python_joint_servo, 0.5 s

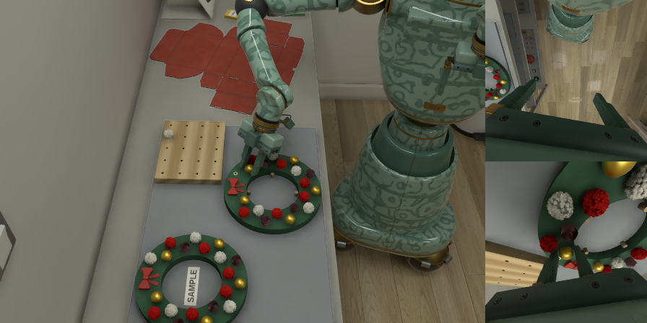R joints 60 78 -72 111 69 -73 92, 484 -454 52, 38 -20 -90, 46 89 0, 31. L joints 132 19 -94 118 150 -100 126, 348 28 312, 0 0 -100, 0 100 0, 110. Torso joints 260. Base. Camera 1393 -209 1105, -65 -19 -74, -28 96 0
right.servo_j([1.051, 1.364, -1.257, 1.936, 1.213, -1.278, 1.603])
right.gripper.move(0.031)
left.servo_j([2.303, 0.336, -1.636, 2.056, 2.611, -1.737, 2.205])
left.gripper.move(0.110)
torso.move(0.260)
base.move(0.000, 0.000, 0.000)

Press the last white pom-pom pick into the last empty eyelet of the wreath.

right.servo_j([1.095, 1.449, -1.211, 1.968, 1.331, -1.305, 1.515])
right.gripper.move(0.037)
